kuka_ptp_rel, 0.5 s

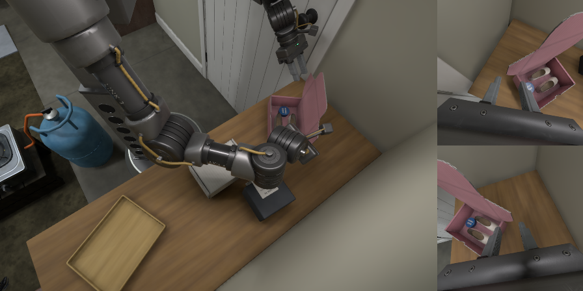R joints 18 16 10 80 -65 -44 24, 602 -287 130, 55 39 -74, 56 -83 -2, 37. L joints 35 9 -48 75 -33 -42 46, 615 -9 130, 50 -45 -74, -65 -76 2, 38. Torso joints 928. Base. Camera 329 -600 767, 0 42 -91, 100 4 2

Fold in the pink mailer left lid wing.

R: PTP_REL {A1 2.67, A2 -2.36, A3 -3.08, A4 -1.92, A5 4.90, A6 -4.10, A7 -0.12}
R: GRIP(28.4)
L: PTP_REL {A1 2.83, A2 -4.70, A3 -0.28, A4 -6.70, A5 1.86, A6 -1.48, A7 -0.25}
L: GRIP(28.8)
